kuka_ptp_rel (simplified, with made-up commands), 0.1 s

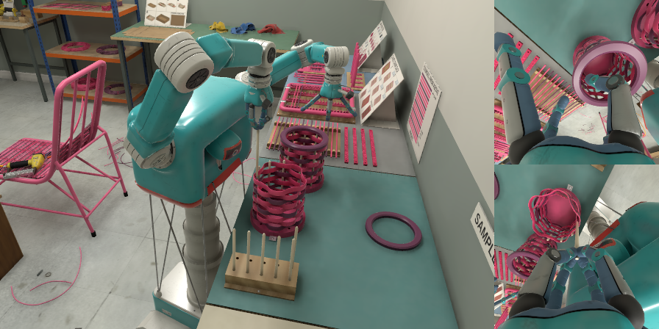R joints 147 43 -91 111 -35 75 92, 243 -15 371, 1 2 -100, -100 10 0, 1, tips 0 -7 123, 7 0 123, 0 8 123, -7 0 123. L joints 76 90 -47 122 -68 102 -20, 352 348 281, 1 -1 -100, 28 -96 1, 39, tips 0 26 123, 95 0 110, 0 -26 123, -95 0 109. Torso joints 417. Base. Camera 679 -919 880, -39 74 -54, 88 47 2

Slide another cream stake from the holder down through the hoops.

R: PTP_REL {A1 -0.18, A2 -0.09, A3 -0.17, A4 0.79, A5 -0.35, A6 -0.81, A7 0.39}
R: GRIP(0.0)
L: GRIP(39.7)
